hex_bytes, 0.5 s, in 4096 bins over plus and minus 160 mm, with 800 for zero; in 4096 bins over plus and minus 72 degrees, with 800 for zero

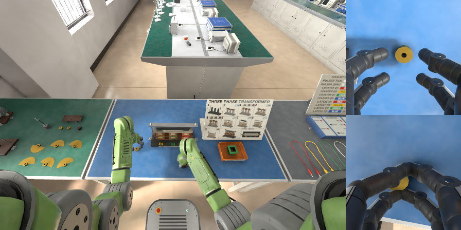R 76 835 261, 0 100 1, 96 0 28, 0, tips 20 2 141, 18 7 148, -18 2 144, -18 -6 147. L -243 794 359, 0 100 0, -96 0 -28, 35, tips 18 26 147, 18 -26 147, -18 -26 146, -18 26 147. Base. Head 0 52. Camera 1671, 0 79 61, 100 0 0

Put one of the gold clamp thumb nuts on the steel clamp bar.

800800800800800800A5980A511934800B99A33800B77A0C80044BA2C800800800800800800B87800800800800800800800800800800800800800800800800800
